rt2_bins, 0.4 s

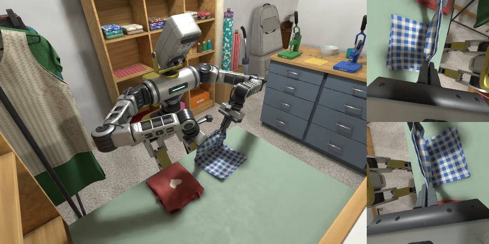R 361 -85 917, -15 40 -90, 99 3 -15, 3. L 355 72 913, -13 -41 -90, -99 -3 15, 4. Base. Camera 896 -527 1523, -68 47 -57, 60 79 -7

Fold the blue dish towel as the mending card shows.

0 159 132 111 127 163 133 255 155 132 110 127 164 132 249 128 128 128
